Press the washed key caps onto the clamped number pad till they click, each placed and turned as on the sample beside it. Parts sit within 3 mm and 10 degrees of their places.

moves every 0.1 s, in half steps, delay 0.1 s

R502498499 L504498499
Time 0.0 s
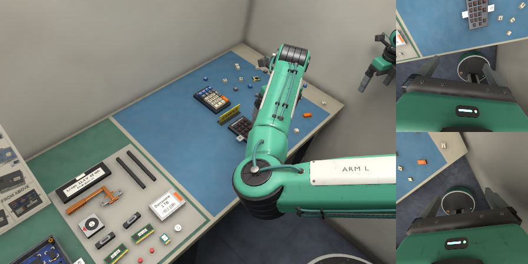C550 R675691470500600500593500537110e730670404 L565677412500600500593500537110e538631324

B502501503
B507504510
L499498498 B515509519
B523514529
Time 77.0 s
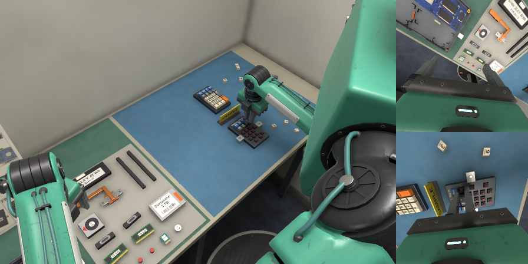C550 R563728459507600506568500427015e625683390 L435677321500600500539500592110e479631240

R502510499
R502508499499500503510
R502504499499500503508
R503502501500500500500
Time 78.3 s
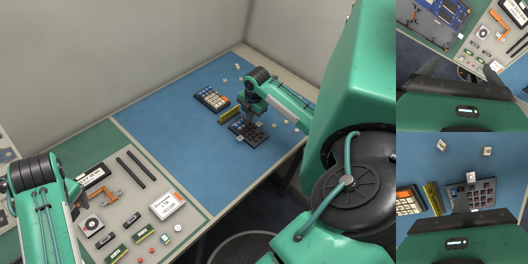C550 R563728459507600506568500427000e625683390 L435677321500600500539500592110e479631240

R502504499
R503510501
R503516501
R502520499
R500524500
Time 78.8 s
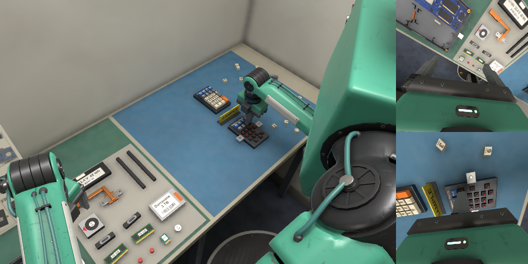C550 R564730459507600506568500427000e625683390 L435677321500600500539500592110e479631240

R500532500
hold
R502532499
hold
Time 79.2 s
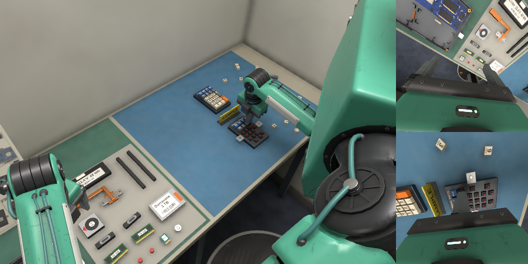C550 R564730459506600507568501427000e624683390 L436677321500600500539500592110e479631241

hold
R502512499
R502494499
R500484500
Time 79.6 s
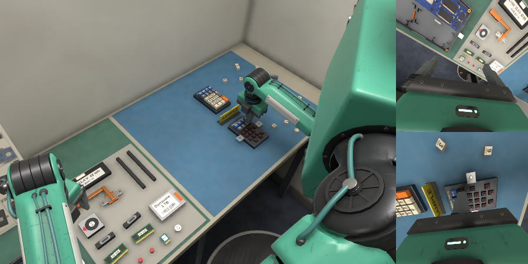C550 R564730459506600506568500427000e624683390 L435678321500600500539500592110e479632241

R503474501e505498509
R507464508501486502500e514498525
R511458522500468500530e527498544
R517464545500440500500e547492577
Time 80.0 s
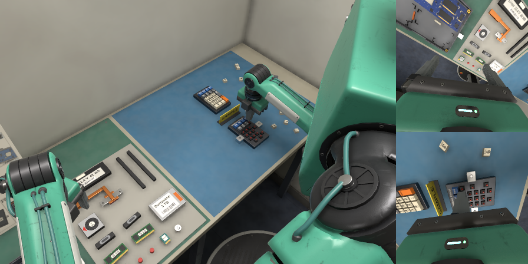C550 R563725460506600506571500429000e626683391 L435677321500600500539500592110e479631240

R520476567500416500500e569482608
R526488586500402500500e580468627
R531496599500398500500e580454634
R535500604498396501500
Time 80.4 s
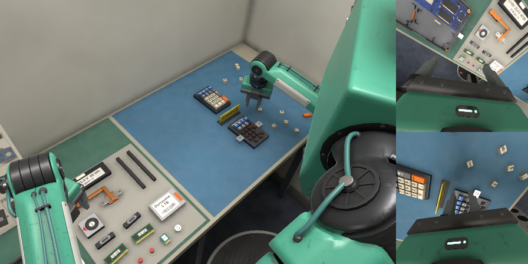C550 R567719473502600509598500479030e639679412 L435677321500600500539500592110e479631240

R535502604498396501500
R531506601501396502500
R528512592501398502500
R524528572501408502500
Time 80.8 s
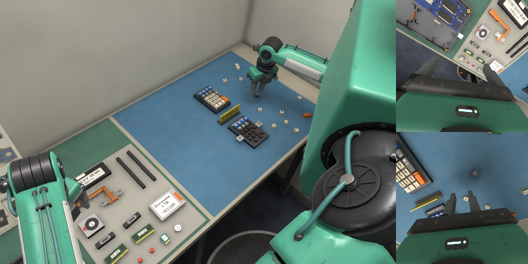C550 R573720495496600507585500553030e653665439 L435677321500600500539500592110e479631240

R519542551500426500500
R511540528502454499500
R506526511503478501500
R503512501
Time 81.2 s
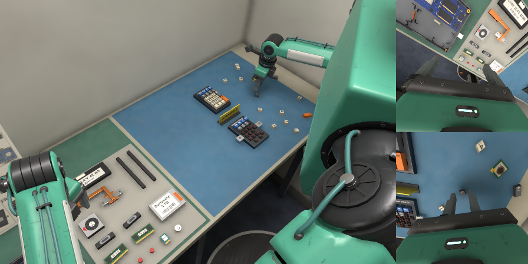C550 R577728507493600504545500589030e656655453 L435677322500600500539500592110e479631240

hold
hold
hold
hold
hold
